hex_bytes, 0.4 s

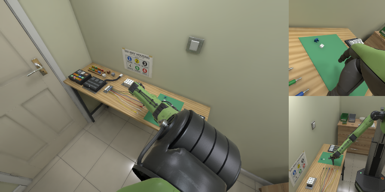R 52 720 563, 3 100 5, 100 -3 2, 64, tips 15 -7 124, 15 101 125, 6 44 74, -10 40 66. Head -55 48. Camera 1580, 0 74 67, 100 0 0

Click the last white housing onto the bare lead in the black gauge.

A5CB4E78B7749138B0A9080E8A471680D712713800800800800800800800800
